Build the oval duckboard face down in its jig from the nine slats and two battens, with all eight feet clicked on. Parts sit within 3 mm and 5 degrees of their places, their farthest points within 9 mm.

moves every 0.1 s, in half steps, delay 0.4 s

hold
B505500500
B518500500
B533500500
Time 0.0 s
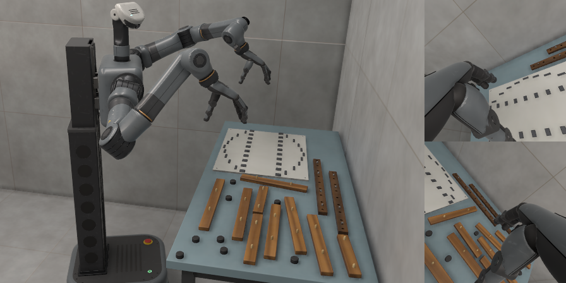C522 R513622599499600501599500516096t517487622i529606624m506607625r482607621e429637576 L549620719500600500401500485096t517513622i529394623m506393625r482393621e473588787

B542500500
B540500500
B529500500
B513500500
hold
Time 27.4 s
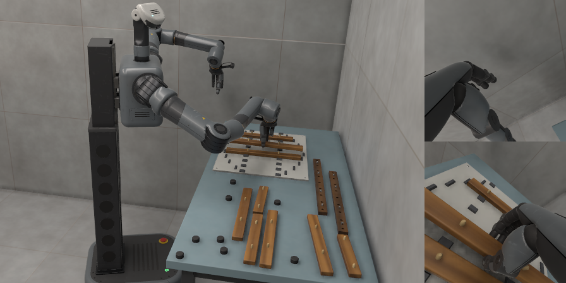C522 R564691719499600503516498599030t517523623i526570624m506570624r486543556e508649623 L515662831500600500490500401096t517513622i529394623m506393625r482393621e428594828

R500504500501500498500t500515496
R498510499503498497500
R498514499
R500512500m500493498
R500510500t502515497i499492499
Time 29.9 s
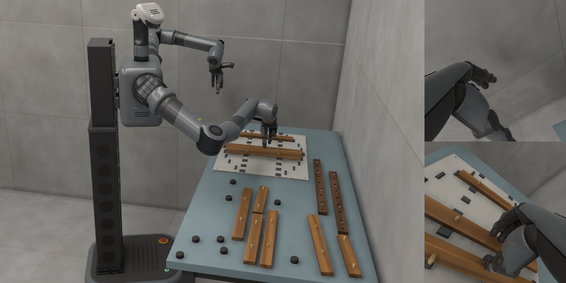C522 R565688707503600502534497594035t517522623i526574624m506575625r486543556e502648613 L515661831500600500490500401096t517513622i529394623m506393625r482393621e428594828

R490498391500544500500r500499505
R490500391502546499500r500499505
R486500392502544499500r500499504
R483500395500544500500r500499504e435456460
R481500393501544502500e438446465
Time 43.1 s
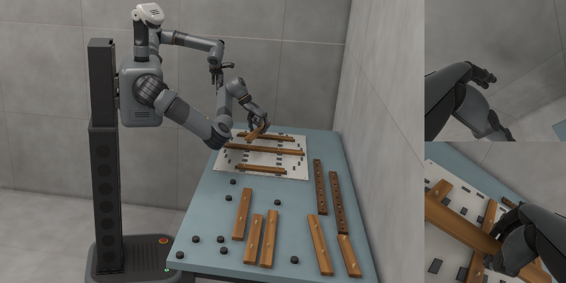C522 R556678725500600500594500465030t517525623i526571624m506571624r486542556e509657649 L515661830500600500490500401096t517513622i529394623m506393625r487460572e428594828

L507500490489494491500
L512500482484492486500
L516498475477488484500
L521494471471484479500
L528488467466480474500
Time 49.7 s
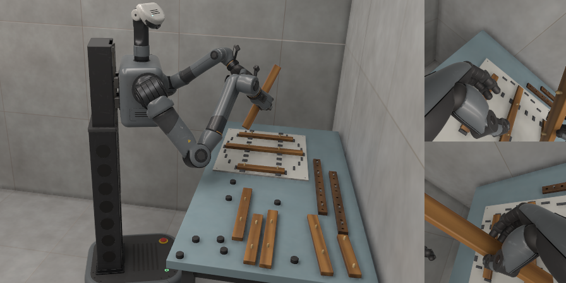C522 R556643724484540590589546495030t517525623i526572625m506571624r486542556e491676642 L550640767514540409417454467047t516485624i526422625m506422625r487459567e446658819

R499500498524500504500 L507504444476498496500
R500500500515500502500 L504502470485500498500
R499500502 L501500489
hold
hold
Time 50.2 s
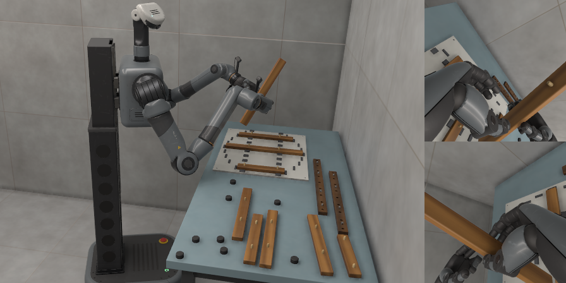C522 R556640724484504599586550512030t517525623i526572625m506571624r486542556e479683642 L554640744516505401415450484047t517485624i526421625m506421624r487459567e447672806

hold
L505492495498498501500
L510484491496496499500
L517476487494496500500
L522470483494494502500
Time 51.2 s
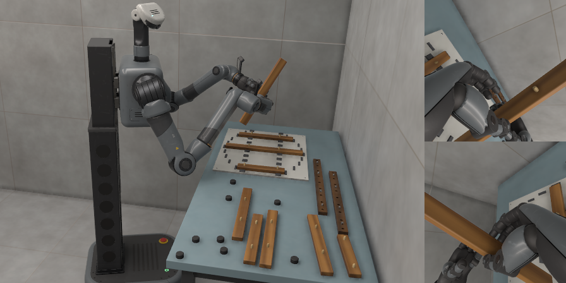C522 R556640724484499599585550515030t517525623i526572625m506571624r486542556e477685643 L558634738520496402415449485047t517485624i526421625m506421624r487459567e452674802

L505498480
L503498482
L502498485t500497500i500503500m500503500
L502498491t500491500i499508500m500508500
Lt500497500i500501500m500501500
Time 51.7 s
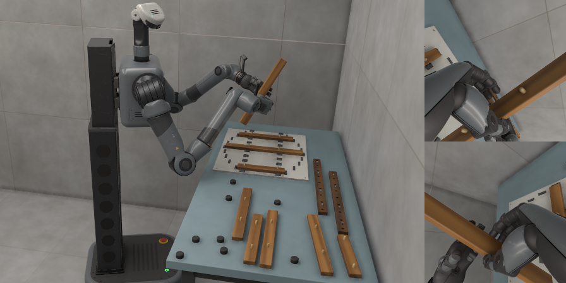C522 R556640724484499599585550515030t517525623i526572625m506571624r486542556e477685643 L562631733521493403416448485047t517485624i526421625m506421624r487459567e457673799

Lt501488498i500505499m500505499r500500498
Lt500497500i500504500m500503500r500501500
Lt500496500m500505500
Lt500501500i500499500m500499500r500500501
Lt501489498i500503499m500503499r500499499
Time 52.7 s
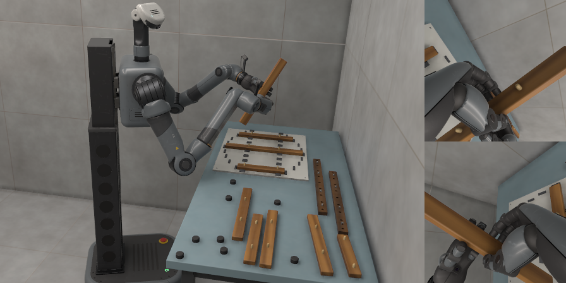C522 R556640724484499599585550514030t518525623i526572625m506571624r486542556e477685643 L562630730521493403416448485032t517476623i526428624m506428624r487460566e459673797

Rt500504499i500498499m500498499 Lt502479494i499511498m500511497r500500497
Rt500499500i500501500m500501500 Lm500510497r500500497
Rt500499500i500501500m500501500 Lt502481495i499510498m500509497
Rt500498500i500502500m500501500 Lt502482495i499509498r500499498
Rt500498500i500502500m500502500 Lt502484496m500508498r500499498
Rt500494500i501505500m500506500r500499502 Li499508498
Rt500494500m500506500r500499505 Lt501485496r500499499
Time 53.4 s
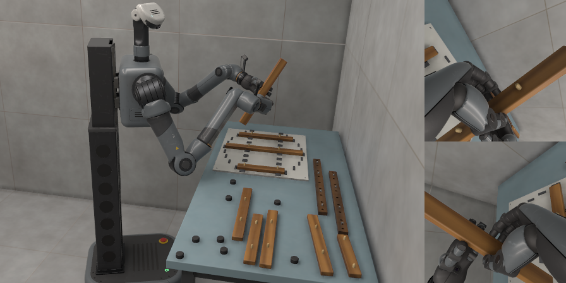C522 R556640724484499599585550514033t517524623i526573625m506573624r486542556e477685643 L562631730521493403416448485030t517475623i526429624m506429624r487460559e459673797

Rt500495500i500502500m500503500r500499505
Rr500499505 Lm500508498r500498499
R499500498t500498500r500499505
R500500492r500499505
R502500485
R503500481 Lt503484496m500508497
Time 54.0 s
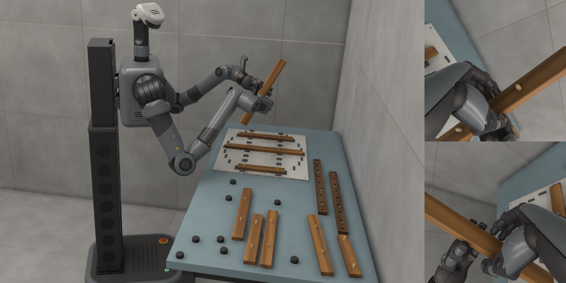C522 R556640724484499599585550515045t517517623i526578625m506579625r487541561e477685643 L562631730521493403416448485030t516475623i526429624m506429624r487458557e459673797

R502500477
R504500476
R505500474 L498500499
R506500469 L495506495
R506500463 L492514492502502499500
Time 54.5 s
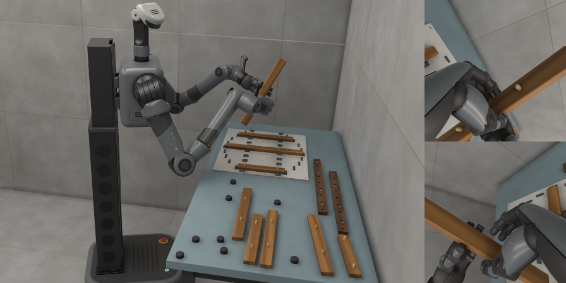C522 R557640721484499599585550515046t517516623i526578625m506578625r487540566e476685642 L562631730521493403416448485030t517475623i526429624m506429624r486457556e459673797

R508500460 L488520487506504498500
R508502462 L487522483506504498500
R506502469498502501500 L485524483506504500500
R506500476 L485524483506506500500t503483496m500508498
R503498487 L486522487506506498500
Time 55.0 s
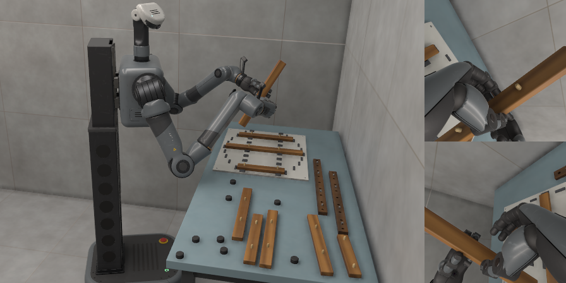C522 R559640712484499599585550515046t517516623i526578625m506578625r487540566e476684638 L561633729520494402415449486030t517475623i526429624m506429624r486457556e458674797

R500500494 L491516490504504499500
R503498487493500498500 L495508495509502502500
R504496470487500497500 L498502499515500502500
R507494444476500496500 L499498498526500503500
R510494423465500495500 L499498498535500505500
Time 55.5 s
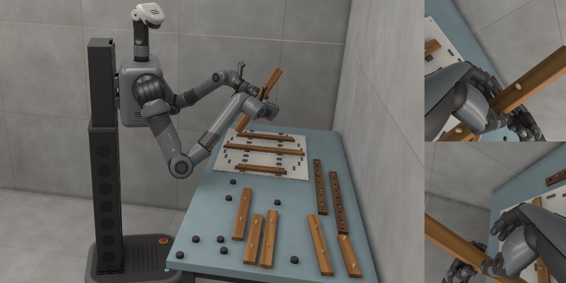C522 R560640706485500599585550513046t517516623i526578625m506578625r487540566e476684635 L557639725516499401414450486030t517475623i526429624m506429624r486457556e455675797

R513492411459498495500 L499502498539500506500
R514492409459498493500 L499508498541500507500
R513490411457500493500 L502512499543500507500
R512492416457500493500 L501516498543500507500
R511490420457500493500 L499522498543500507500
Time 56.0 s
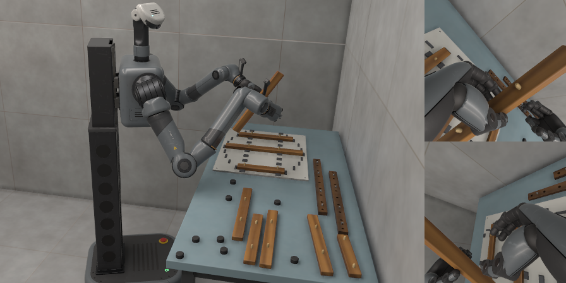C522 R562640692485522596587549502046t517516623i526578625m506578625r487540566e480679627 L557641724515522404416451476030t518475623i526428624m506429624r486457556e460670801

R510492423457500493500 L499526498543500507500
R509494429457500493500 L501530496543500507500
R510494437459500493500 L501532496543500507500
R509494443459500493500e501438450 L501536496541500507500
R506494448457500495500e496432447 L498540494541500507500
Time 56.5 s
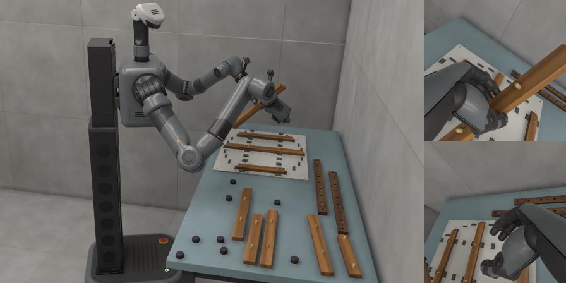C522 R566640667487559580590540484046t517516623i526578625m506578625r487540566e487666611 L557647724513559420419460457030t518475623i526428624m506429624r486457556e471659804

R504494455457500495500 L498544494543500507500t501484496
R504496463457500493500 L500546494543500505500
R505498472457500493500e500452477 L500548494541500505500
R504496478459500493500e496438472 L500550494541500507500
R502498485459500493500e500444479 L500550494541500507500
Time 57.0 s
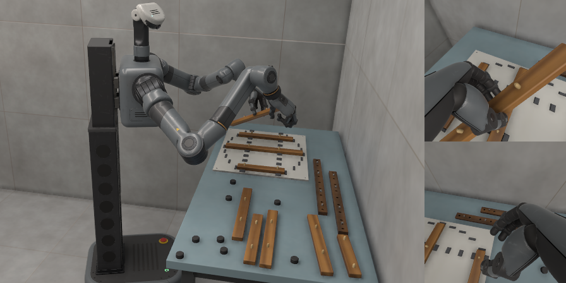C522 R569639650492586550592526471046t517516623i526578625m506578625r487540566e488650599 L557659724508587450421475444030t518475623i526428624m506429624r486457556e482650801

R500498492461500494500e509464493 L500548494539500506500
R499498498472500495500e508474498 L501538496530500504500
R501500502482500497500 L501524498519500503500
R498500501491500498500 L498510501
L498500501
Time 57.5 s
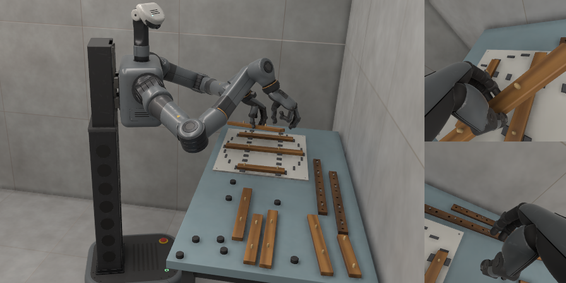C522 R570640642498599512593506464046t517516623i526578625m506578625r487540566e488636592 L557673724502599488422494437030t517475623i526428624m506429625r486457556e491644792

hold
hold
R493504491500492500500
R484508480500484500500 L500500500
R468514461500470500500
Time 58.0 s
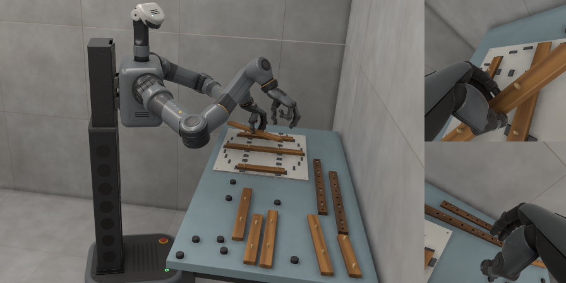C522 R570639641500600500593500464046t517516623i526578625m506578625r487540566e489632592 L557678724500600500423500437030t517475623i526428624m506429625r486457556e493643787

R454520448500458500500
R444528439500452500500
R438534434500450500500 L501498498
R436540433499452502500 L512500497502498499500
R434542433499454502500 L526502497502494501500
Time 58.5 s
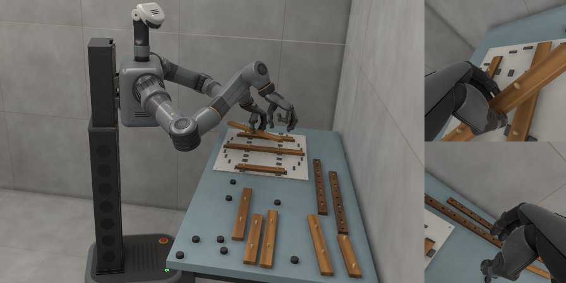C522 R566642635500600500598500481046t517516623i526578625m506578625r487540566e481633588 L557678724500600500423500437030t517475623i526428624m506429625r486457556e493643787

R433546438498458501500 L544504500503476503500e522486459
R431550440498462501500 L554508508503456503500
R431552445499466502500 L550510517505442503500
R430554449499468504500 L540516524507434502500e521484426
R429556453501470504500 L526532526506438500500e518480437
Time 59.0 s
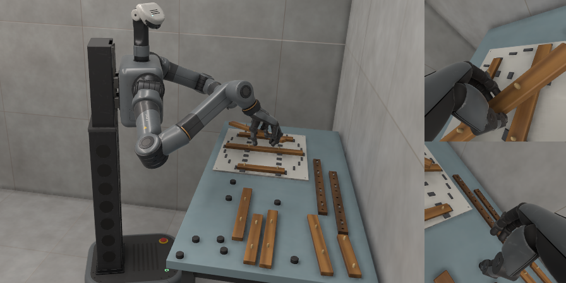C522 R549652618501600500597499525046t517516623i526578625m506578625r487540566e455647583 L561678723499600501425500433030t517475623i526428624m506429625r486457556e495643785

R430556457501474502500 L517544522506448500500e510484447
R434554462499478502500 L511542516504468499500e507488467
R441548469499482502500 L504528507501488498500e507488488
R456534477501488502500 L501514504
R473520487500494500500 L501502502500500500500
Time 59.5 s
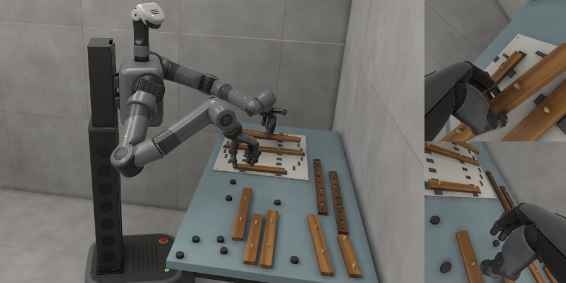C522 R530666603500600501585499553046t517516623i526578625m506578625r487540566e434659589 L572685729495600504471502404030t517475623i526428624m506429625r486457556e501639767

R488510493
R498504499
R500500500501498502500
hold
hold
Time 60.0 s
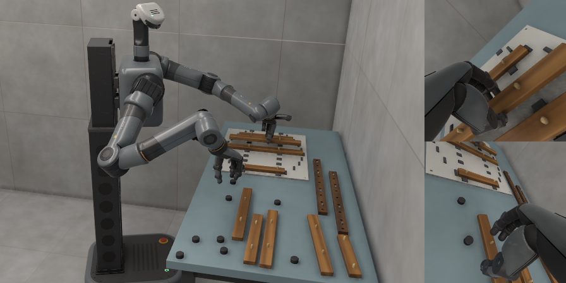C522 R518676597501600500578499562046t517516623i526578625m506578625r487540566e422663595 L573690730495600505481504402030t517475623i526428624m506429625r486457556e502637762

L498514501e502496499
R501500502 L498528501502500499500e503492497
L500526500e503492495
L500514500e501494498
L500508500e502492499
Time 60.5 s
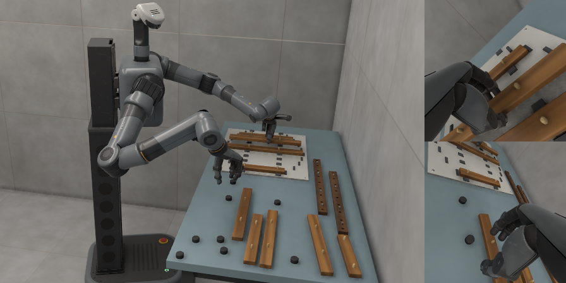C522 R518676596500600500577500563046t517516623i526578625m506578625r487540566e422663595 L573691730495600505481504402030t517475623i526428624m506429625r486457556e502637762

L500506500t501488497i500506499m500506498e502492499
L500504500t500496499i500502499m500502499e502490499
L501502502t500501500i500499500m500499500e501490502
Lt500501500i500499500m500499500
Lt500502500i500498500m500498500
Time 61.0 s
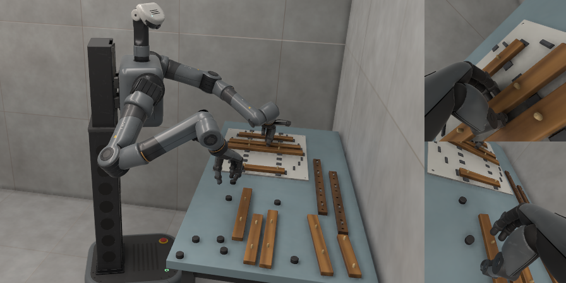C522 R518676597500600500578500563046t517516623i526578625m506578625r487540566e422663595 L573696730495600506481505402030t517475623i526428624m506429625r486457556e502635761

Lt500503500i500497500m500497500
hold
Lt500503500i500499500m500499500
Lt500504500i500501500
hold
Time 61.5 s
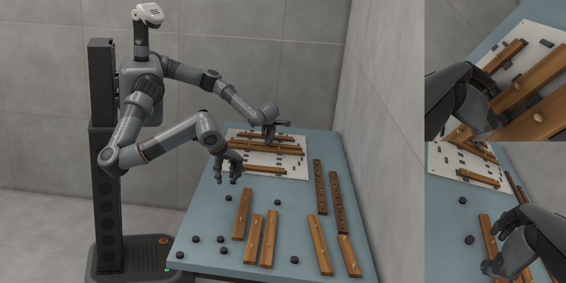C522 R518676597500600500578500563046t517516623i526578625m506578625r487540566e422663595 L573697730495600506481505402034t517477623i526426624m506427625r486457556e503633761

hold
Lt501505500
hold
hold
Lt500505501
hold
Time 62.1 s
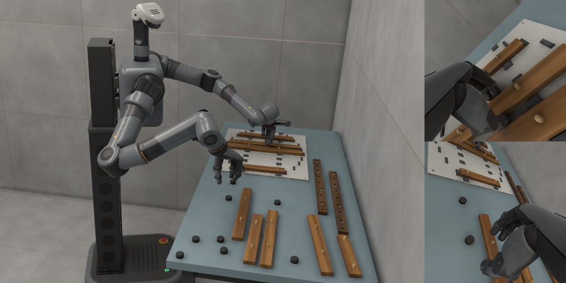C522 R518676597500600500577500563046t517516623i526578625m506578625r487540566e422663595 L573697730495600505481504402036t517478623i526426624m506425625r486457556e503633762

Lt500505501
Lt500506501
hold
L499502496
hold
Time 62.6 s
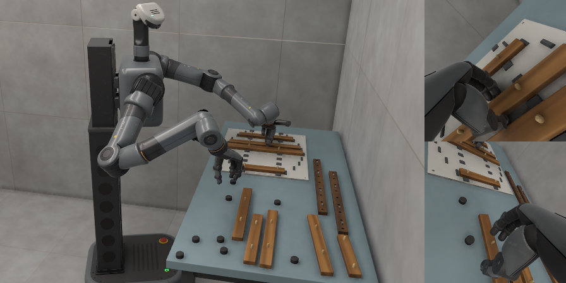C522 R518676597500600500577500563046t517516623i526578625m506578625r487540566e422663595 L573697731495600506481504402036t517478623i526426624m506425625r486457556e503633762

L499502496500500500500
hold
hold
Lt500506500
hold
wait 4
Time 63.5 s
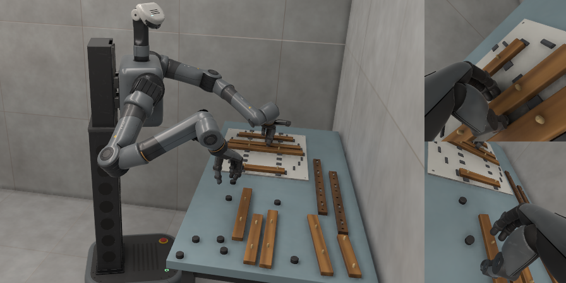C522 R518676597500600500578500563046t517516623i526578625m506578625r487540566e422663595 L573697731495600505481504402037t517479623i526426624m506425625r486457556e503633762

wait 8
Lt499507501
hold
hold
Lt500506500
hold
hold
hold
hold
hold
hold
hold
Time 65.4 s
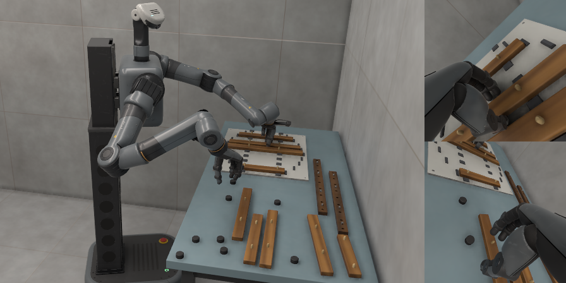C522 R518676597500600500578500563046t517516623i526578625m506578625r487540566e422663595 L573697731495600505481504402037t517479623i526426624m506425625r486457556e503633762

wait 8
Lt501506501
hold
hold
hold
hold
Lt500506500
hold
hold
R509502489500502500500t500501500i500499500 L498494494
R522504475500504500500t500506500i500497500m500497500r500500499 L498486494
R542506457499508498500t500502500m500498500r500500501 L499478496
R560508440501514496500t500504500i500497500m500498500r500501500 L501472502500504500500
R574510432501518496500t500509499i500494499m500495499r500500498 L505466532498516499500
R580512430499520496500t499500500i500499500m500499500r500500501 L506464565496530499500t499500500r500501502
R586512435499522496500i500501500r500500501 L505474592494542500500t499497500r500502506e477470625
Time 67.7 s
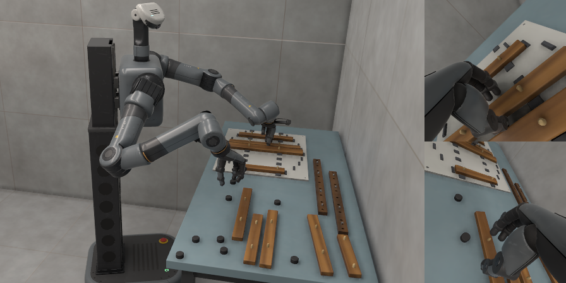C522 R521677593500600500579500561042t517518623i526576625m506577625r487540566e424662594 L573695730495600505481504402039t518481623i526426624m506425625r486457556e503633762

R589512438499524498500 L502484603493552498500r500503506e459468636
R591514437499526498500 L496488607493554498500i500499500r500502507e442470634
R591516439499528498500 L492488604495556497500r500501505
R590518442499530498500 L484488600498556499500
R595518445498532499500 L478486601498556501500r500500502
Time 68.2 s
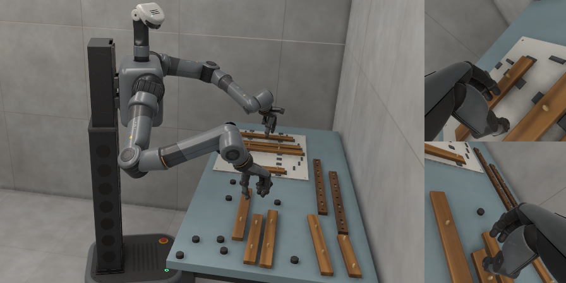C522 R542680575502600501589498546037t517520623i526574625m506575624r487540567e440660589 L574687745498600503456502410041t517483624i526426624m506425625r487458560e501628781

R598520450498534499500 L472488601498556501500
R597520454499536498500 L465488599498556501500e399460576
R593522460499534498500 L455488593500556500500e398454559
R585524464499532496500 L447488587500554500500
R562524477497524497500 L441490579499550502500
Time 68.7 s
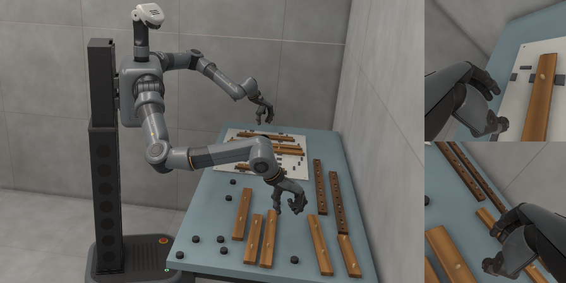C522 R568685559502600501598498521039t516519623i526575625m506575624r487541567e463654588 L570683773500600500416500446040t517482624i526425624m506425625r487460566e481620813

R536520488498514499500 L439488571499546502500
R513512496 L436490559500540500500
R504504499 L433492550500538500500
L431492542498534501500
L432494538499530502500
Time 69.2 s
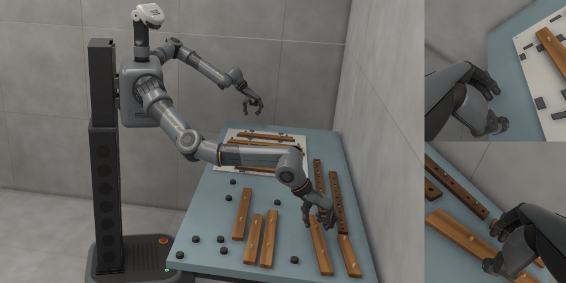C522 R589691551502600500600498495039t516519623i526575625m506575624r487541567e487646596 L556680797500600500400500493040t517482624i526425624m506425625r487460566e453609828

L429496534501530502500
L425494529501528502500
L419494523501526502500
L416496519499526502500
L409496517499526502500
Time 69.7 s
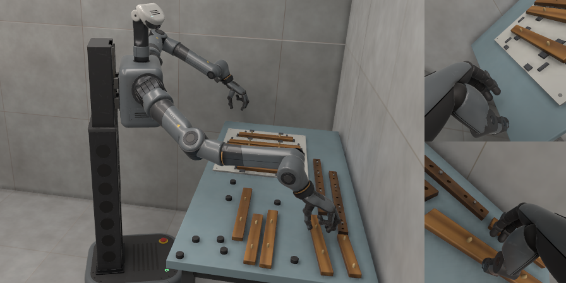C522 R590692550503600500600497494039t516519623i526575625m506575624r487541567e490645597 L538678809501600500403501526040t517482624i526425624m506425625r487460566e433600830

L404496514499524502500
L405496510499522502500
L412496506501518502500
L437498503501512502500
L461500501499508504500
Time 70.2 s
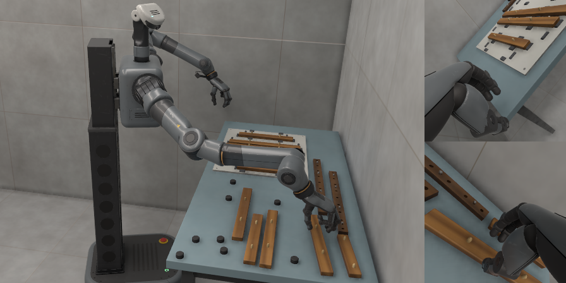C522 R590692550503600500600497494039t516519623i526575625m506575624r487541567e490645597 L515677815501600500412501548040t517482624i526425624m506425625r487460566e415592826

L481500499
L496500499499502502500
hold
hold
R500512500
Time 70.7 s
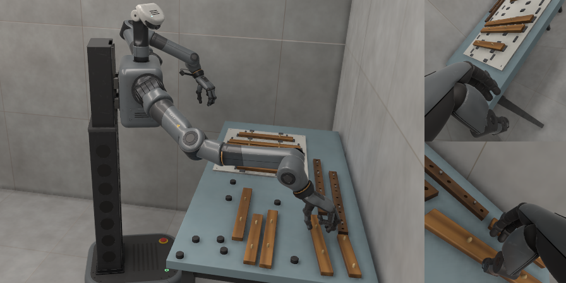C522 R590692550503600500600497494039t516519623i526575625m506575624r487541567e490645597 L497676816501600500419500558040t517482624i526425624m506425625r487460566e402589819

R501524502500502500500
R501528502
R500526500t500502500i500497500m500497500
R500522500t500504500i500495500m500495500
R500516500
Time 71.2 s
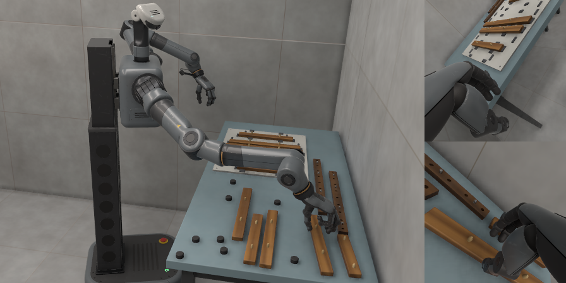C522 R590694550503600500600497493039t516519623i526575625m506575624r487541567e490646597 L497676816500600500419500559040t517482624i526425624m506425625r487460566e401589819

R500508500t500504500i500495500m500495500
Rt501504499i500498499m500498499r500500499
Rt502515497i499493498m500494498r500500497
R500498500t503524493i499489497m500490496 L500500500
R500486500r500500497
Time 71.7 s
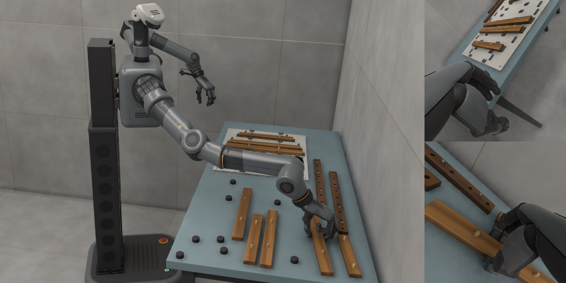C522 R590700550503600500600497493033t516521623i526571625m506571625r487541567e491647599 L497676816500600500419500559040t517482624i526425624m506425625r487460566e401589819

R500470506500498500500t502523494i499488497m500489496r500500497
R502454531500494500500t502521494r500500497
R506446559502488501500t502520495m500490497r500500497
R507460585503482503500t502519495i499489498r500500497
R508476604503478503500t502518496i499490498m500491497
R506490610503476503500t502517496r500501497
